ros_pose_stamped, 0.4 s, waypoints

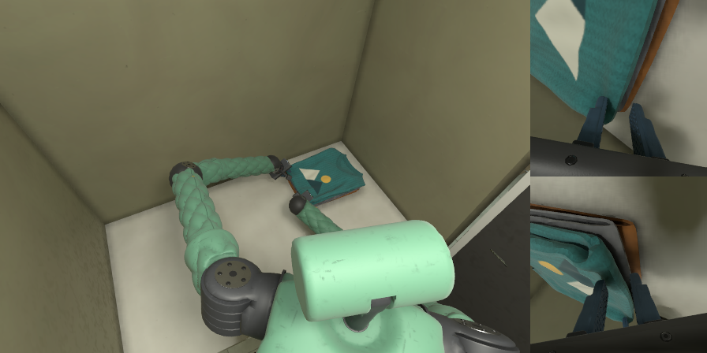R 798 186 74, 70 0 -72, -55 65 -53, 28. L 938 302 70, 49 -27 -83, -55 65 -53, 28. Base. Camera -106 105 1404, 59 18 -79, 26 -96 -2
right_pose: {position: {x: 0.7982, y: 0.1859, z: 0.0741}, orientation: {x: -0.389, y: 0.841, z: -0.157, w: 0.342}}
right_gripper: {position: 0.0276}
left_pose: {position: {x: 0.9379, y: 0.3016, z: 0.0699}, orientation: {x: -0.356, y: 0.888, z: -0.224, w: 0.187}}
left_gripper: {position: 0.0281}
base: {forward: 0.0000, left: 0.0000, turn_left: 0.000}

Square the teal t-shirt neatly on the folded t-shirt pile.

right_pose: {position: {x: 0.7829, y: 0.2008, z: 0.0901}, orientation: {x: -0.386, y: 0.851, z: -0.133, w: 0.330}}
left_pose: {position: {x: 0.9204, y: 0.3227, z: 0.0880}, orientation: {x: -0.351, y: 0.898, z: -0.196, w: 0.178}}
